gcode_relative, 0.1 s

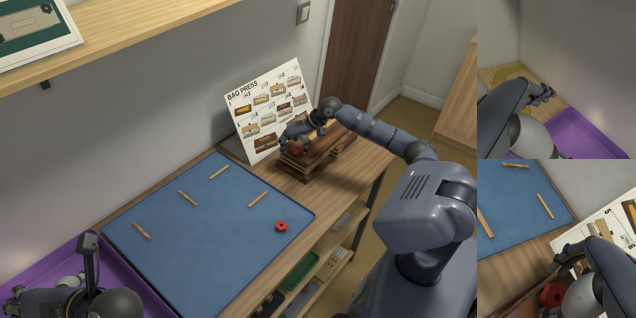R 566 -417 123, -1 0 -100, 90 43 -1, 49, tips 13 11 124, 24 74 126, 6 75 125, -10 40 66, -22 39 60. L 533 446 423, 69 -33 -65, -48 -87 -7, 96, tips 15 12 123, 21 -106 124, 4 -106 125, -13 -107 122, -28 -104 102. Camera 65 488 1029, 47 -56 -68, -77 -64 -1

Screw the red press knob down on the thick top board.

T1 G91 G1 X-11.5 Y-4.2 Z0.2 A0.0 B0.0 C0.0 S37.3
T1 M100 (thumb) 0.8 2.0 0.4
T2 G91 G1 X-0.3 Y0.6 Z-0.1
